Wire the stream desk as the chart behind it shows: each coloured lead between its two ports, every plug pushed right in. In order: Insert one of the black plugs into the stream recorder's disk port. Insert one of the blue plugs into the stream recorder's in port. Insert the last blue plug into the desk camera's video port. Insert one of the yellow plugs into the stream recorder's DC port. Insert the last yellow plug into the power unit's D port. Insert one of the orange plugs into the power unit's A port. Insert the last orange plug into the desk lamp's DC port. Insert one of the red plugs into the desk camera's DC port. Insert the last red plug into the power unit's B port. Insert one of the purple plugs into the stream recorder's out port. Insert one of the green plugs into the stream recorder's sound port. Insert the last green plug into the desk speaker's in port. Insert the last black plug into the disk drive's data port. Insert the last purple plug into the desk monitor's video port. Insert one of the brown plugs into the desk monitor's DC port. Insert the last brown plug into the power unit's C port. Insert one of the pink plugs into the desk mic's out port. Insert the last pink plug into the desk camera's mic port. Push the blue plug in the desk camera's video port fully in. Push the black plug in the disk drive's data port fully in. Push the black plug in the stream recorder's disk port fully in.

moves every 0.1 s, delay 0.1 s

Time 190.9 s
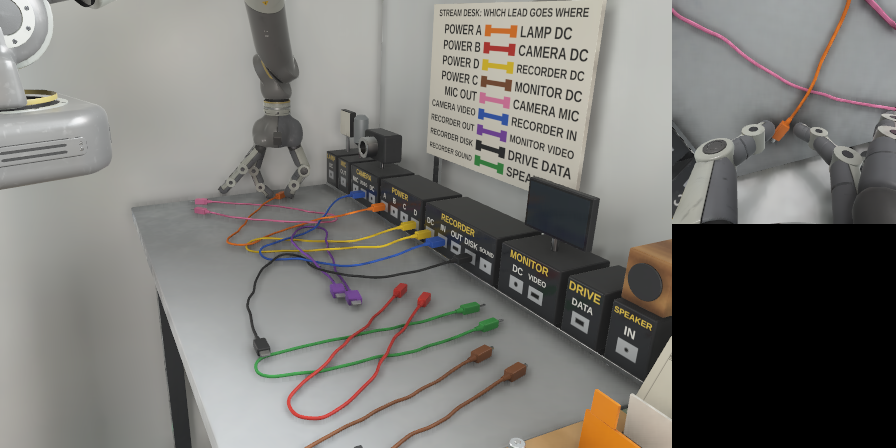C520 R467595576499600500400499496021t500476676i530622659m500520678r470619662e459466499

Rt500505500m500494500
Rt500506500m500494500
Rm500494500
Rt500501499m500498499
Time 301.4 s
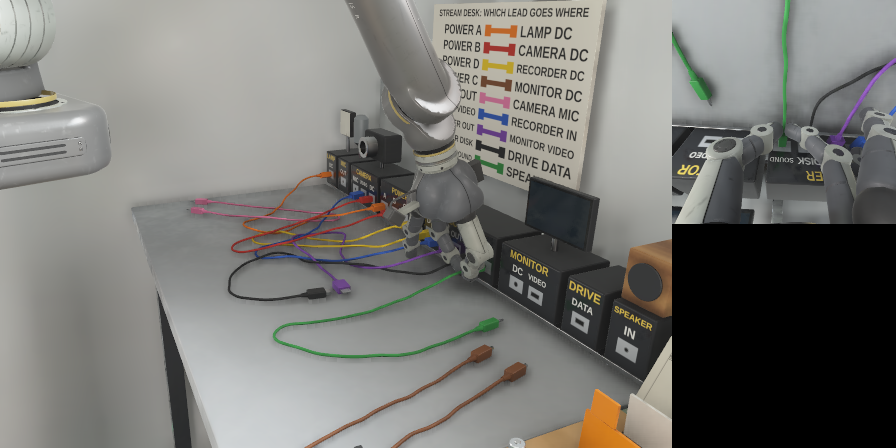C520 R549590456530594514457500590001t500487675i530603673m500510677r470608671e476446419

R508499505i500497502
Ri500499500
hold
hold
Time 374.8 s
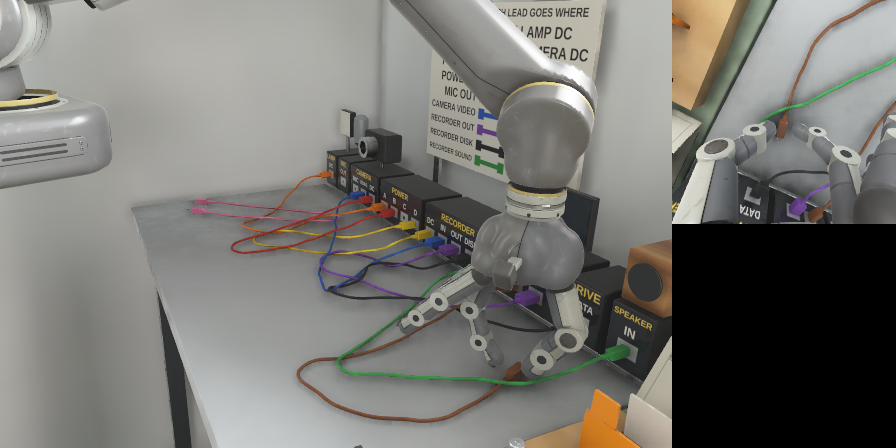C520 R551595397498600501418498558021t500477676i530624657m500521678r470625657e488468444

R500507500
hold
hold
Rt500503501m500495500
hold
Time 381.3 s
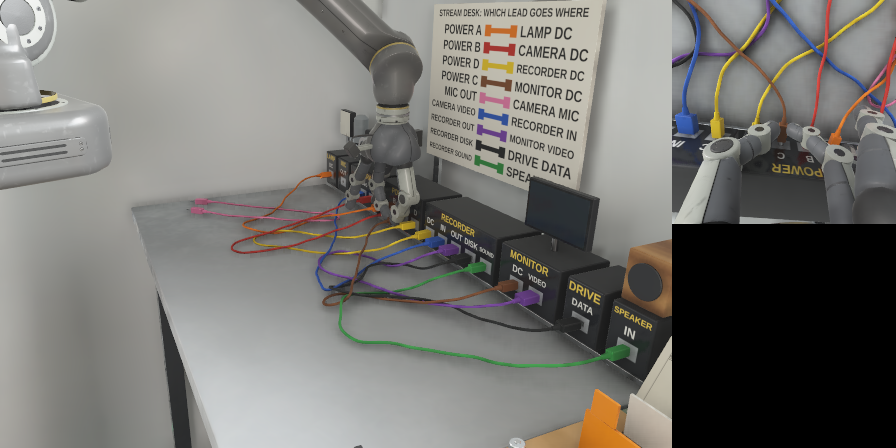C520 R526589514502600504449498586007t500483676i530599675m500513678r470595676e448459505

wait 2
R503500502500500499500t500520491i500501499m500469484r500499501
R504500502t500521490m500468483
R506500502501499500500i500500499
R507500503501498500500i500498501
R508500504500498499500i500497501
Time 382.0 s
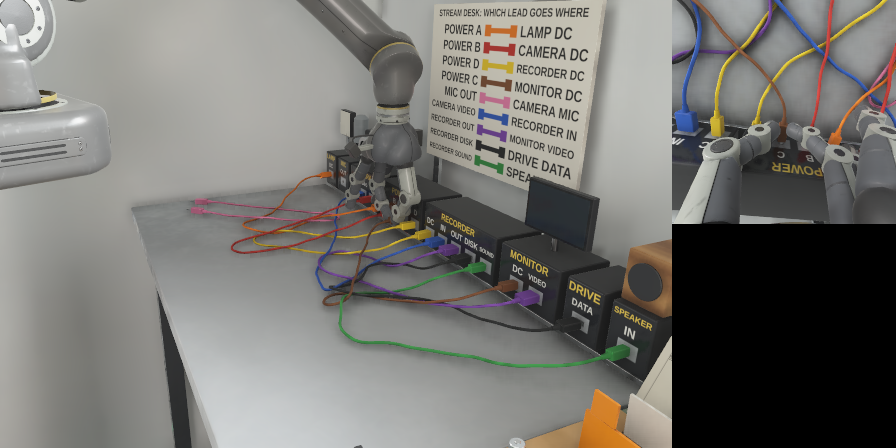C520 R527589514502600504447497585006t500483675i530599675m500513678r470596676e448459504

R508500504500498499500i500496502
R509500505
R508500505500499500500
hold
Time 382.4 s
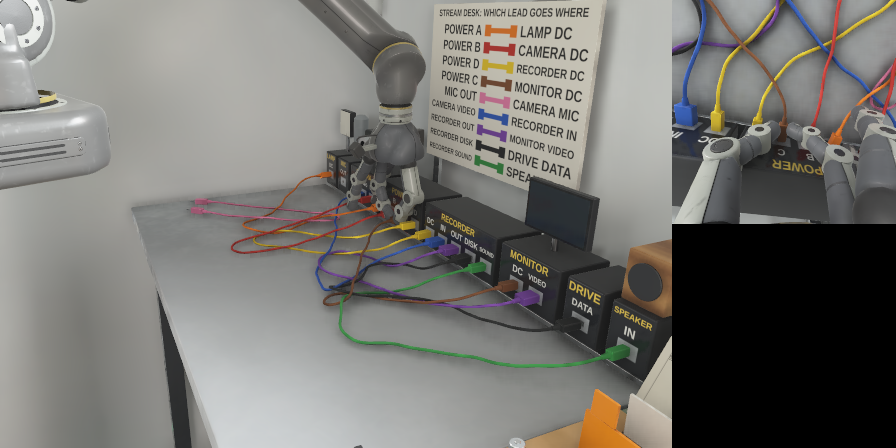C520 R528589514502600504444498583006t500483675i530596676m500513678r470595676e449459504

hold
hold
R503500503
R500500502t500516493m500475488
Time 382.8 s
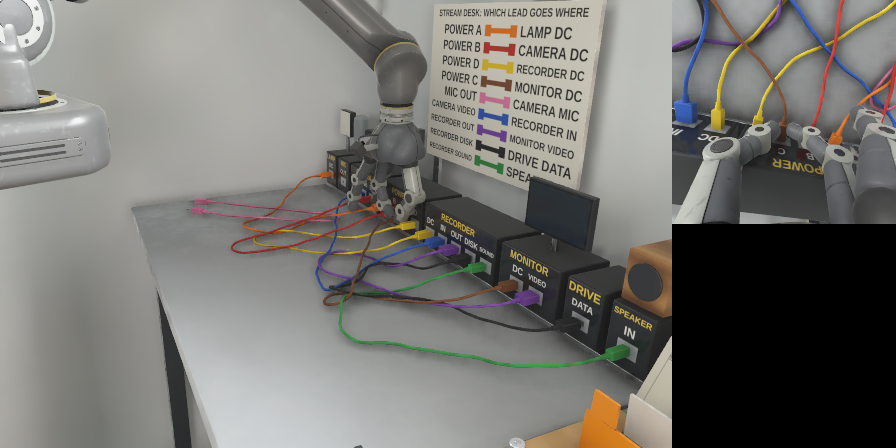C520 R528589514502600504443498582006t500483675i530595677m500513678r470595676e449460504

R500500501t500506498m500491497r500499500
Rt500499500m500501500r500501500
Rt500498500m500502500r500501500
Rt500497500m500503500
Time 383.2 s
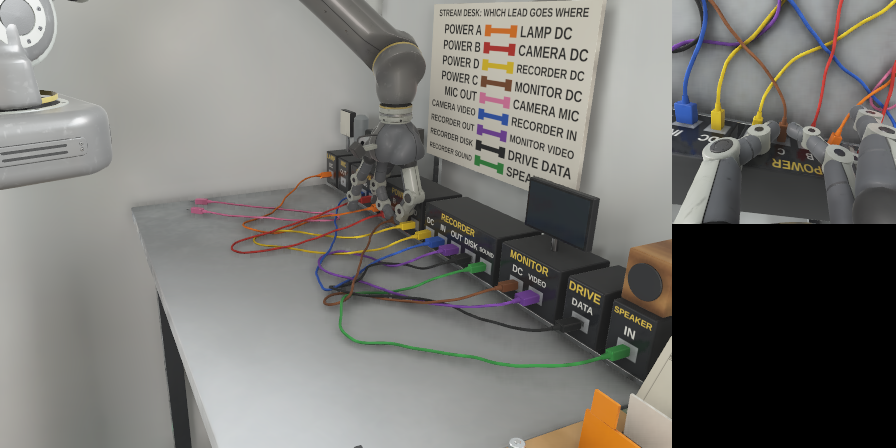C520 R528589514502600504443498582010t500482676i530595677m500515678r470595676e448459504

Rt500496500m500503500
Rt500495500i500515492m500505500r500512493
Rt500494500i500520488r500515492
Rt500494500i500521487r500528481
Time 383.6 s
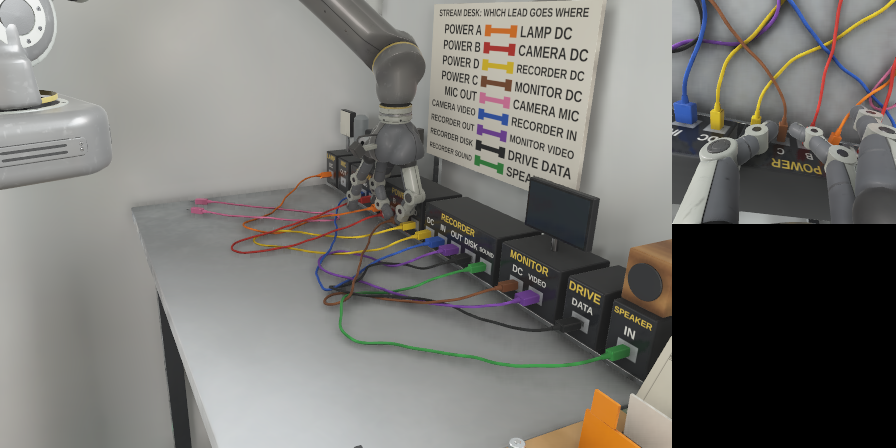C520 R528589515502600504443498582016t500479675i530601674m500518678r470600674e448459504

Rt500494501i500516489r500522484
Ri500512491r500519485
R499498499500500500500t500495501r500509492
R497495498i500504497m500502500r500501499
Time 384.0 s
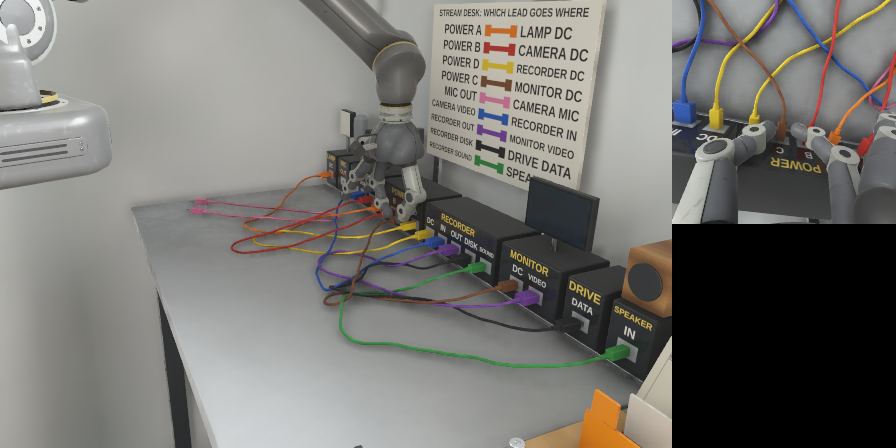C520 R528588515502600504444498583020t500477675i530622660m500520678r470626655e448459504

R492490495m500501500
R486485493500499500500t500497501r500499501
R475486495500494500500t500502501r500502498
R466489499500488500500t500504500
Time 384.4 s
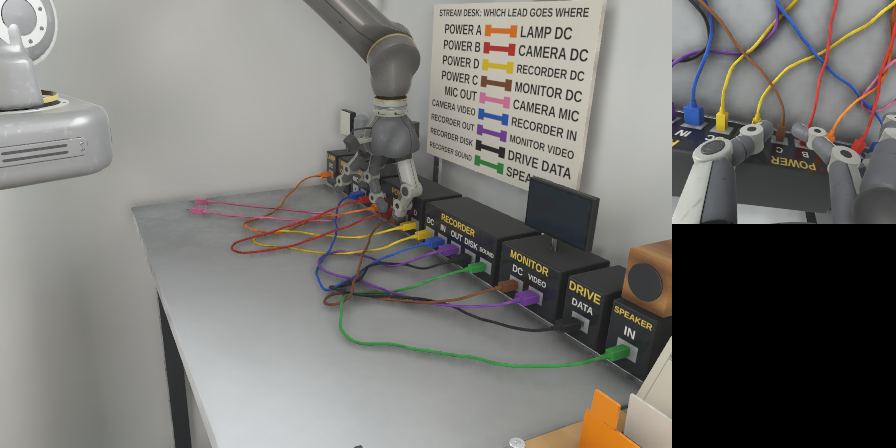C520 R523583513503600504442498581025t500473676i530624657m500521678r470623659e443451503

R460494507499480501500r500502498e479478497
R458498514499473501500
R457501518499470501500
R457501518499470501500
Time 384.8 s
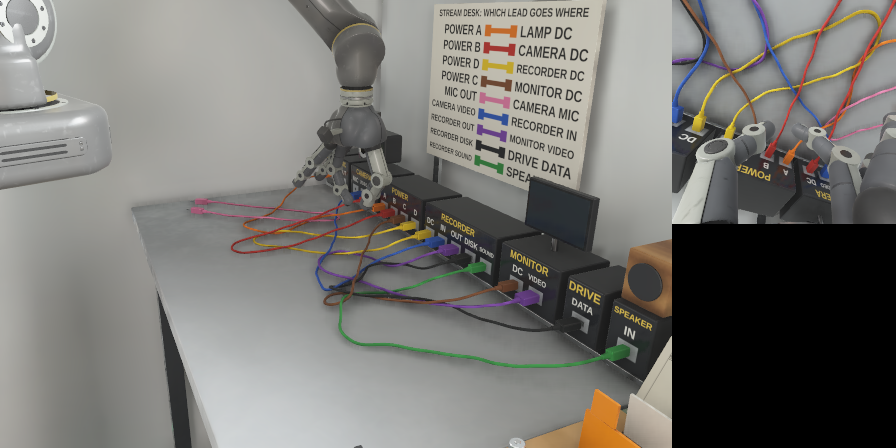C520 R507581516501600505421498562022t500476676i530624657m500521678r470623659e436444502

R456500518499469500500t500501500
R456500518499469500500
R455501518499469501500
R455501518499469501500
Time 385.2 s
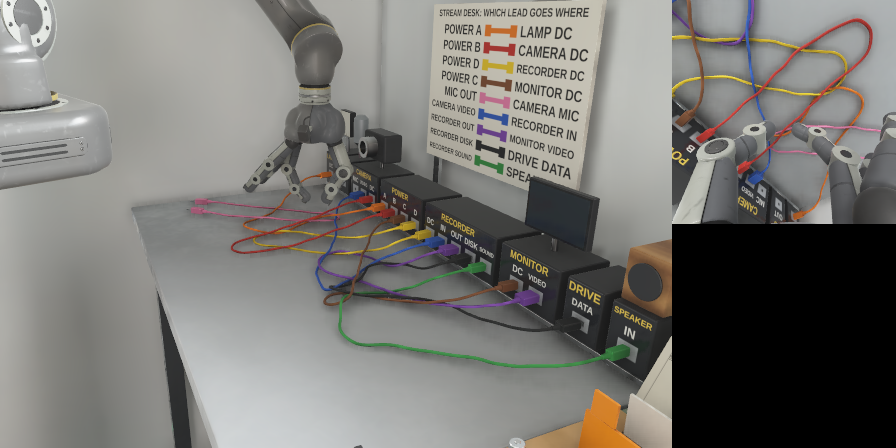C520 R485582525499600503401499512021t500477676i530624657m500521678r470623659e423437502

R456500518499469500500
R455500518499469500500e481491498
R455500519499469500500
R456501518499469500500
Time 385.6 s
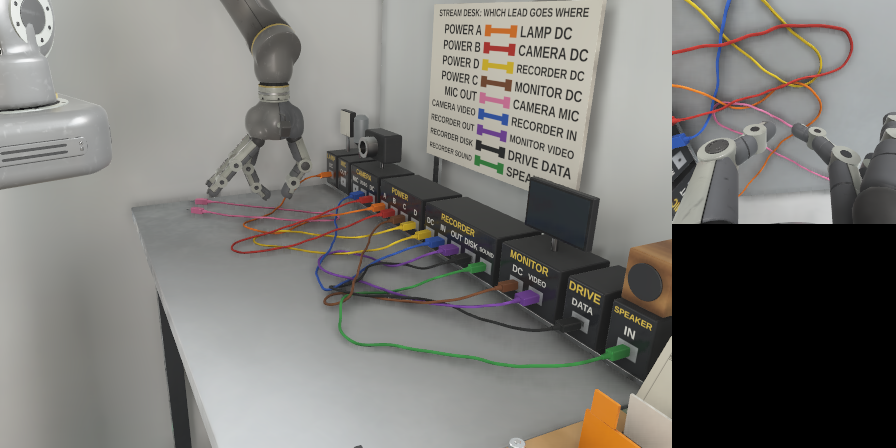C520 R465582533498600500407499463020t500477676i530624657m500521678r470623659e414434502

R456500518500469500500
R455500518500469501500
R456501518499469500500
R457501518500470500500
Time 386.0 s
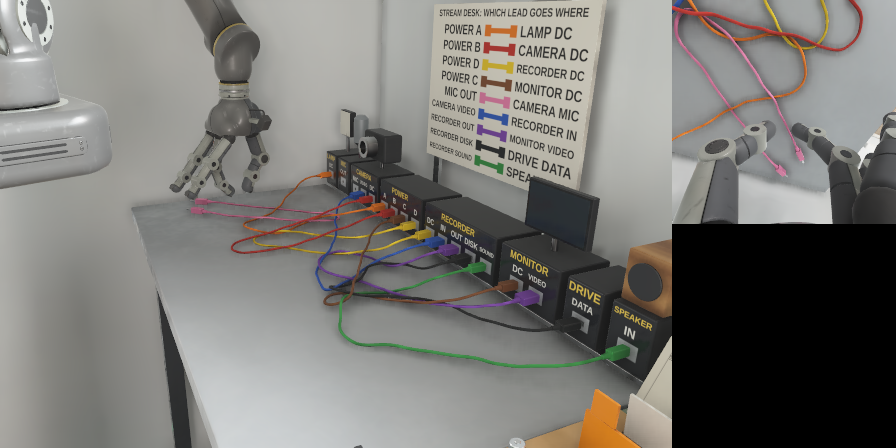C520 R445582541498600499436498423020t500477676i530624657m500521678r470623659e404432502

R457500518500471500500e476501502
R461501515500472500500e472503504
R472504511500480500500e478505505
R484507507500489500500
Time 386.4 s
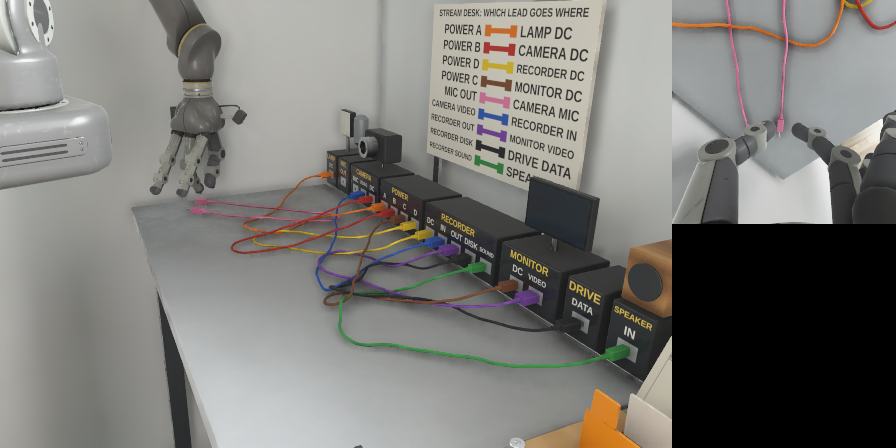C520 R427583548500600498475498403020t500477676i530624657m500521678r470623659e394433503

R494505503
R499501500
hold
hold
